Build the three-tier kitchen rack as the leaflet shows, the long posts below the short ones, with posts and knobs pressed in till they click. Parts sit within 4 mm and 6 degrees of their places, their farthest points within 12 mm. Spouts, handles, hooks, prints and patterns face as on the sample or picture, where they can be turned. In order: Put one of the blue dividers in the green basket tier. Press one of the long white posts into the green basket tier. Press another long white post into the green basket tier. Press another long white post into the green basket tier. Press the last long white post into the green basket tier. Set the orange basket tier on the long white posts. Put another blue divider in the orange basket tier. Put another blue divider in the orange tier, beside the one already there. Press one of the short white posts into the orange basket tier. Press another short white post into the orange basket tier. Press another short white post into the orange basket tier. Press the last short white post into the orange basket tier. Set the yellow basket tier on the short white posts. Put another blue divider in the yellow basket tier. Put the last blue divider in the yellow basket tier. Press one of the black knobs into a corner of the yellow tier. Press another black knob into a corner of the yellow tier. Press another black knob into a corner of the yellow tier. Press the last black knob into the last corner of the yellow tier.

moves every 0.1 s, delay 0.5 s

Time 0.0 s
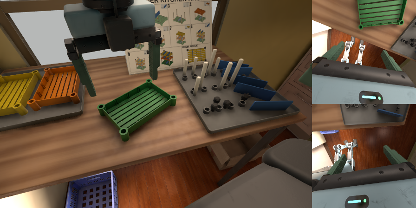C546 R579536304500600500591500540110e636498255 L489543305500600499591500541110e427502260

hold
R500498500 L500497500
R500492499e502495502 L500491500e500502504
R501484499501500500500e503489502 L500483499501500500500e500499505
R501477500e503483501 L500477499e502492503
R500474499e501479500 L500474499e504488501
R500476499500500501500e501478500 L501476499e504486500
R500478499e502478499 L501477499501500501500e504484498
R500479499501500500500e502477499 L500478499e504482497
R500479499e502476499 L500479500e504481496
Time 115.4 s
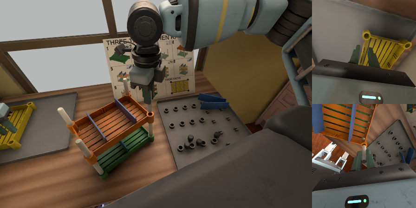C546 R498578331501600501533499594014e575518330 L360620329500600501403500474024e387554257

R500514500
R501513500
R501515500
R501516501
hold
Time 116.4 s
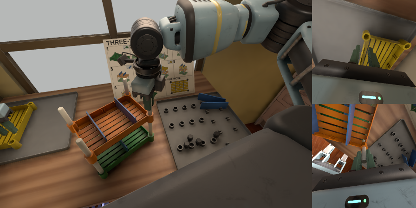C546 R498586331500600501533499594014e575523332 L360620329500600501403500474024e387554258

R500501500 L499516504
R500500500 L499518501
L500518500
L500515500
L501509500
hold
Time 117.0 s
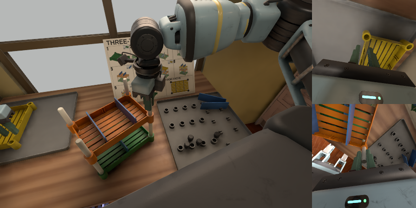C546 R498586331500600500533499594014e575521331 L360623329500600500403500474024e389556259

hold
R500500500500500500518 L500501499500499500476
hold
hold
hold
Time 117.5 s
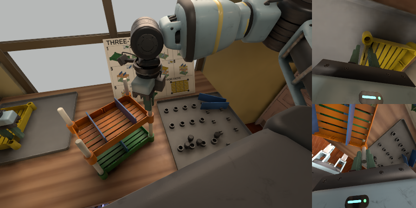C546 R498586330500600500533499594014e575521331 L360631330500600500403500474024e393560262

hold
R500501500
hold
hold
hold
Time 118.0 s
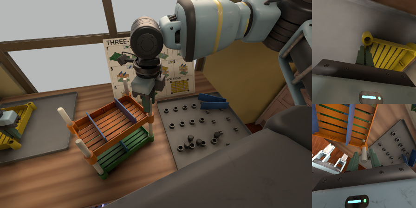C546 R498586331500600501533499595032e575521331 L360631330500600500404500473002e393560262

hold
R500491500500500500488 L500491500
R500480500 L501482500
R501470500 L503476500500501500500
R503468501 L509477498500503500500
R508476504500499500500 L518472495500506500500e477479480
R513487507500498500500e511495496 L526466492500508500500
R523498512500497500500e521502496 L532463490500510500500
R534505518500495500500e531509495 L536459490501511500500
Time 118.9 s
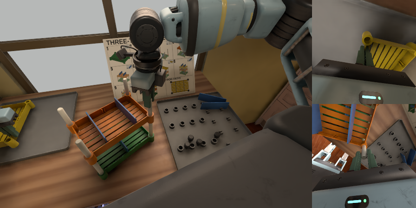C546 R498580331500600501533499595020e575520330 L360626330500600500404500473002e391558260

R541515522499495499500e536514494 L539460490500512500500
R542520523500495500500 L541460490500512500500
R541523523500495500500 L541462489500513499500
R541525523500494499500 L541463488500513499500
R541525523500494499500 L542463489500513500500
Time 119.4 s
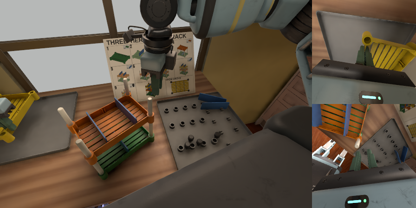C546 R506571335500600501529499596020e582516328 L373608326500600500401500487002e381547250

R540526522500495500500e529516487 L543464489500513500500
R540527522500495500500e525514487 L545465489500514500500
R539527522501495500500e521514488 L545467488500514500500
R539528522501495500500 L546468488500514500500
R539529521500495500500 L547470487500514499500
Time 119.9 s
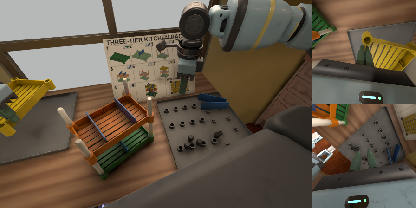C546 R529583347501600500519500598020e600526324 L394588319500600500401501510002e377537244

R538528521500495500500 L548472487500514499500
R538529522501496500500 L548475486500515500500
R538530522501496499500 L550480486500516500500
R537529520500495499500 L552484486500516500500e519485515
R533525518500495500500 L549490486500515500500e519487515
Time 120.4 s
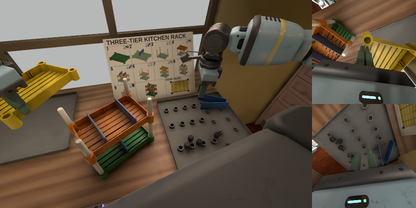C546 R553600360501600500508500600020e615537316 L421568312500600499408501538002e381526247

R526520515 L545497487501513499500
R516513509501498500500 L536504490500510499500
R507505504 L526506493500508500500
L520512494500507500500
L517518494501506499500
